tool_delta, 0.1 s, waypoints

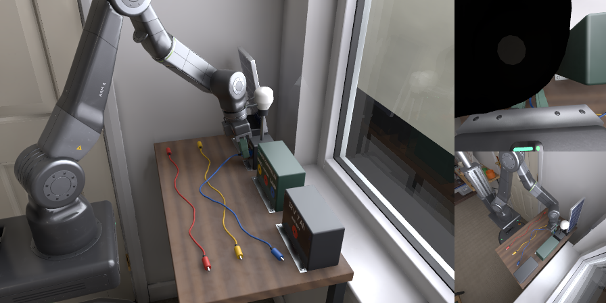R 46 612 1022, 20 98 4, 23 0 -97, 17. Camera 1464, 0 51 86, 100 1 0

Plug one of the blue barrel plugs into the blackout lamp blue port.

R499499500501502500514
